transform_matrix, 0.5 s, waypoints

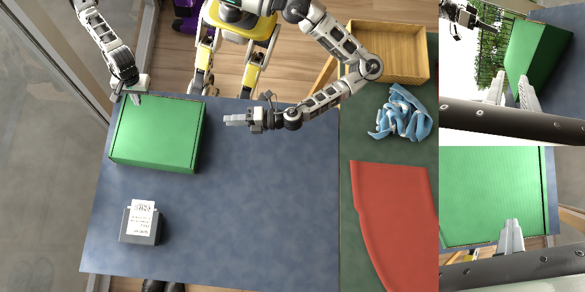R 482 -159 173, 16 6 -99, 30 -95 0, 0. L 426 148 163, 32 -92 -24, -8 23 -97, 25. Base. Camera 818 284 1220, -27 -12 -96, -39 92 0
right matrix: 0.941 0.299 0.160 0.482 0.294 -0.954 0.055 -0.159 0.169 -0.005 -0.986 0.173; gripper: 0.000
left matrix: -0.945 -0.082 0.315 0.426 -0.326 0.228 -0.917 0.148 0.004 -0.970 -0.243 0.163; gripper: 0.025
base: 0.000 0.000 0.000

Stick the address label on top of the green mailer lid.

right matrix: 0.941 0.299 0.159 0.483 0.294 -0.954 0.055 -0.159 0.168 -0.005 -0.986 0.173
left matrix: -0.945 -0.083 0.315 0.426 -0.326 0.228 -0.917 0.149 0.004 -0.970 -0.243 0.162
base: 0.085 0.005 0.103
